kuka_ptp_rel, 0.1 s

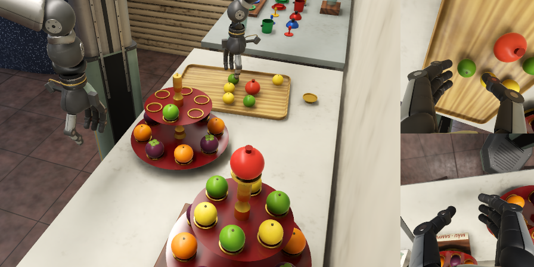R joints 98 55 -122 119 -65 -8 28, 419 -284 985, -1 0 -100, -54 84 0, 44, tips 0 -31 145, 23 29 146, 0 30 146, -23 29 146. L joints 71 83 -126 127 -41 -31 -85, 233 374 867, 1 -1 -100, 91 -42 1, 57, tips 0 38 145, 23 -36 147, 0 -36 147, -23 -37 146. Torso joints 886. Base. Camera 1198 -473 1585, -63 45 -63, 58 82 0

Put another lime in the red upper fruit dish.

R: GRIP(43.9)
L: PTP_REL {A1 -1.88, A2 -1.22, A3 0.45, A4 -1.46, A5 1.72, A6 -0.06, A7 -0.62}
L: GRIP(52.5)
L: SET_thumb({thumb_x 0.0, thumb_y -2.7, thumb_z 0.0})
L: SET_index({index_x 0.0, index_y 3.0, index_z -0.1})
L: SET_middle({middle_x 0.0, middle_y 2.7, middle_z 0.0})
L: SET_ring({ring_x 0.0, ring_y 2.7, ring_z 0.0})
